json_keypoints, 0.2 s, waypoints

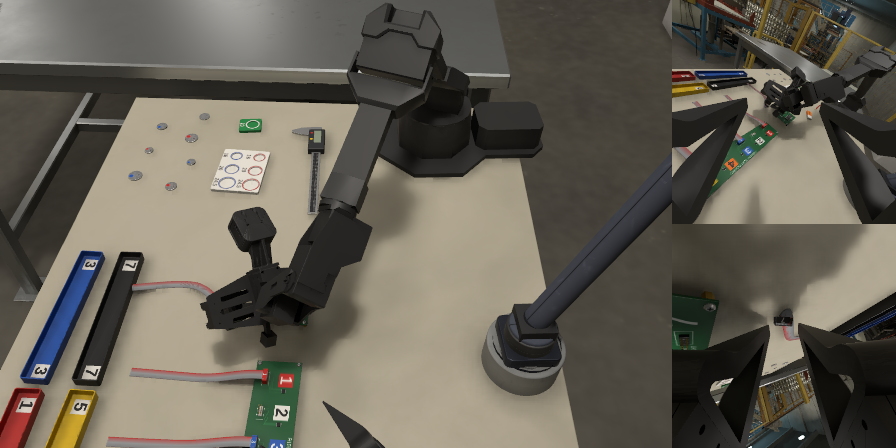R 389 -84 25, 55 -42 -72, 79 54 29, 26. L 276 192 204, 40 -91 -12, -83 -41 38, 66. Camera 242 434 731, 0 -69 -72, -100 1 -1
{"right": {"points": [322.9, -33.1, 111.1, 371.3, -96.1, 18.3, 407.6, -71.2, 31.7]}, "left": {"points": [227.8, 301.1, 218.3, 240.3, 174.3, 220.3, 311.5, 210.0, 187.7]}}

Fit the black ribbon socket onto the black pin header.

{"right": {"points": [323.6, -33.2, 107.5, 374.3, -93.9, 14.4, 410.1, -69.0, 29.0]}, "left": {"points": [227.8, 301.2, 217.9, 240.3, 174.4, 220.2, 311.5, 210.0, 187.6]}}
